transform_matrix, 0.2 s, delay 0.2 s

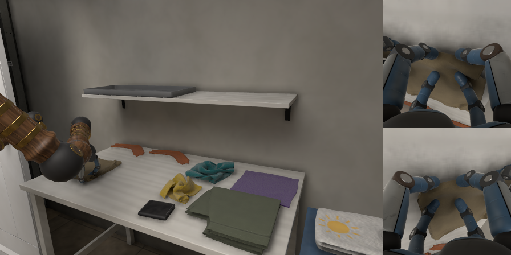R 652 -4 30, 15 35 -93, 66 66 35, 49, tips 0 -33 179, 36 0 179, 0 36 179, -37 1 178. L 653 139 31, 14 -35 -93, -66 66 -35, 51, tips 0 34 179, 36 0 179, 0 -36 179, -36 -1 178. Base. Camera -103 -1020 545, 85 46 -25, 47 -88 -3
right matrix: -0.734 0.663 0.145 0.652 0.665 0.661 0.348 -0.004 0.135 0.352 -0.926 0.030; gripper: 0.049; thumb: 0.000 -0.033 0.179; index: 0.036 0.000 0.179; middle: 0.000 0.036 0.179; ring: -0.037 0.001 0.178
left matrix: -0.735 -0.662 0.144 0.653 -0.664 0.660 -0.351 0.139 0.137 -0.354 -0.925 0.031; gripper: 0.051; thumb: 0.000 0.034 0.179; index: 0.036 0.000 0.179; middle: 0.000 -0.036 0.179; ring: -0.036 -0.001 0.178
base: 0.000 0.000 0.000

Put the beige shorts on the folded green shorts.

right matrix: -0.739 0.651 0.173 0.656 0.665 0.661 0.349 -0.008 0.113 0.373 -0.921 0.028; gripper: 0.034; thumb: 0.000 -0.026 0.179; index: 0.028 0.000 0.179; middle: 0.000 0.027 0.179; ring: -0.031 0.000 0.179
left matrix: -0.738 -0.653 0.169 0.657 -0.664 0.659 -0.353 0.142 0.119 -0.373 -0.920 0.027; gripper: 0.036; thumb: 0.000 0.026 0.179; index: 0.028 0.000 0.179; middle: 0.000 -0.028 0.179; ring: -0.031 0.000 0.179
